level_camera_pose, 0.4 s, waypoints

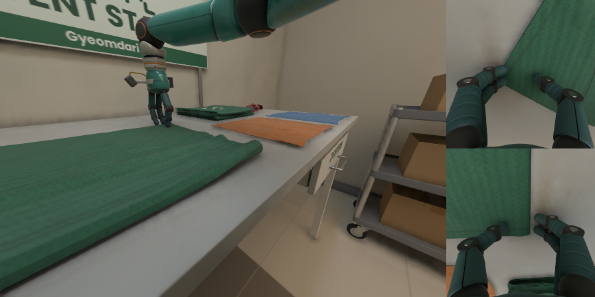R -194 82 483, 0 100 0, -69 0 72, 44, tips 0 -31 145, 12 30 147, -12 30 147. L -624 81 215, 0 100 0, 69 0 -72, 44, tips 0 31 146, 12 -30 147, -12 -30 147. Base. Head -34 20. Camera 900, 0 34 94, 100 0 0
R452521371500600500431500572044t500500500i500500500m500500500 L344520304500600500569500428044t500500500i500500500m500500500 B500500500 E500500

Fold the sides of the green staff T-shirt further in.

R452521370500600500431500572022t500516496i500487498m500488498 L345521303500600500569500428001t500472491i500522494m500522494
